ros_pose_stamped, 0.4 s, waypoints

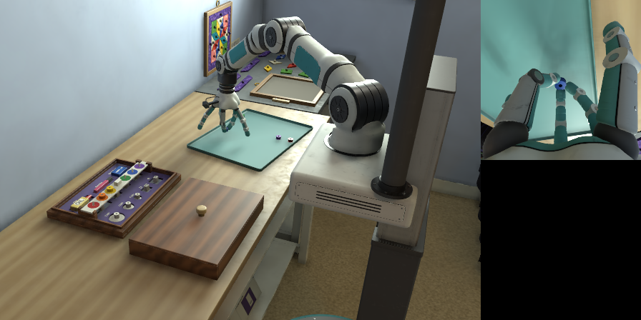R 600 -453 43, 1 -1 -100, 14 -99 1, 15, tips 0 -16 146, 93 -31 143, 9 12 146, -10 13 146, -94 -30 143. Base. Camera -75 1198 866, 30 -83 -48, -93 -36 4
pose: {position: {x: 0.5995, y: -0.4535, z: 0.0427}, orientation: {x: 0.997, y: 0.072, z: 0.003, w: 0.003}}
gripper: {position: 0.0154}
thumb: {thumb_x: 0.0000, thumb_y: -0.0156, thumb_z: 0.1462}
index: {index_x: 0.0935, index_y: -0.0306, index_z: 0.1431}
middle: {middle_x: 0.0093, middle_y: 0.0123, middle_z: 0.1463}
ring: {ring_x: -0.0097, ring_y: 0.0130, ring_z: 0.1464}
little: {little_x: -0.0935, little_y: -0.0305, little_z: 0.1431}
base: {forward: 0.0000, left: 0.0000, turn_left: 0.000}

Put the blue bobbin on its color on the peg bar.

pose: {position: {x: 0.6264, y: -0.3587, z: 0.0713}, orientation: {x: 0.988, y: 0.153, z: 0.002, w: 0.000}}
gripper: {position: 0.0005}
thumb: {thumb_x: 0.0000, thumb_y: -0.0052, thumb_z: 0.1403}
index: {index_x: 0.0887, index_y: -0.0293, index_z: 0.1455}
middle: {middle_x: 0.0033, middle_y: 0.0054, middle_z: 0.1420}
ring: {ring_x: -0.0043, ring_y: 0.0052, ring_z: 0.1415}
little: {little_x: -0.0888, little_y: -0.0293, little_z: 0.1454}
